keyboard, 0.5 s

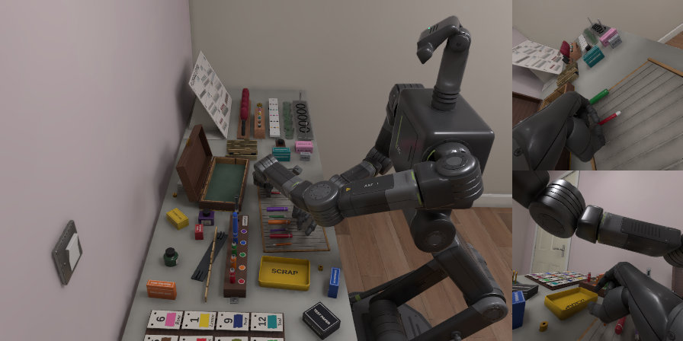R 162 898 1022, -32 55 -77, -73 -67 -17, 11, tips 15 28 124, 15 65 126, 7 44 74, -10 41 66, -21 40 59. L 59 970 1296, 0 100 5, 5 5 -100, 0, tips 17 -36 106, 19 -54 108, 7 -44 67, -10 -41 59, -21 -40 54. Base. Camera 980, 1 56 83, 100 -2 0

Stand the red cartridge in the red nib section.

L> a2 r34 s7 q1 j1 thumb 1 -6 -3 index 1 5 -3 middle 0 0 -2 ring -1 -1 -3 little 0 -1 -2
